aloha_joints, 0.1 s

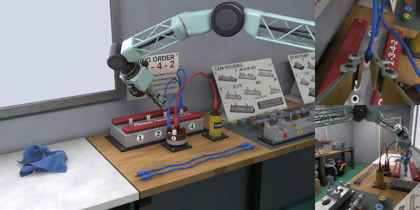R joints 47 73 41 -35 92 130, 539 -836 150, -66 -12 -74, -18 98 0, 14. Torso joints 221. Camera 1348 615 653, -46 -84 -29, -87 48 -3
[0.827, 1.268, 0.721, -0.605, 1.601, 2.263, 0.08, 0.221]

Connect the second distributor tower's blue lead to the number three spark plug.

[0.827, 1.268, 0.723, -0.604, 1.598, 2.263, 0.00, 0.221]
